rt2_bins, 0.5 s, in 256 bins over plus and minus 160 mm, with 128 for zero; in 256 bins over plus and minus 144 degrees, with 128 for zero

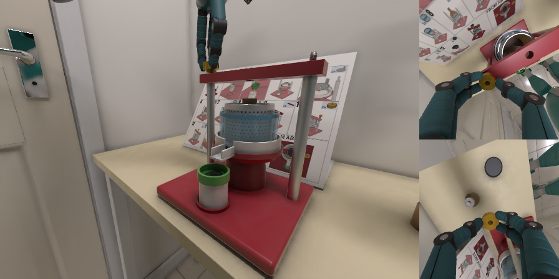R 432 -63 170, -1 -1 -100, -92 39 0, 19, tips 0 -18 144, 12 18 146, -12 18 146. L 444 237 237, 2 4 -100, -68 -73 -4, 20, tips 0 18 144, 12 -19 146, -12 -19 146. Base. Head 34 15. Camera 170 53 173, 80 55 -26, 56 -83 0

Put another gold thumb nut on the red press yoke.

0 125 183 183 128 128 165 246 128 128 128 128 128 128 128 128 128 128 131 128 127 128 72 245 128 128 128 128 128 128 128 128 128 128 128 128 128 128
